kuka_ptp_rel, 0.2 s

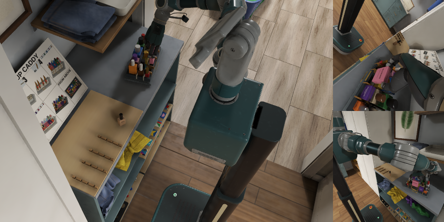R joints 69 79 -98 72 137 -69 -130, 428 -450 130, 21 4 -98, -17 99 1, 51, tips 14 13 124, 23 79 125, 7 79 125, -10 43 56, -22 41 51. Torso joints 869. Base. Camera 42 571 1321, 15 -52 -84, -93 -36 6

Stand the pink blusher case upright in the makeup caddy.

PTP_REL {A1 -0.61, A2 -0.14, A3 0.07, A4 -0.64, A5 0.85, A6 1.11, A7 0.63}
GRIP(36.1)
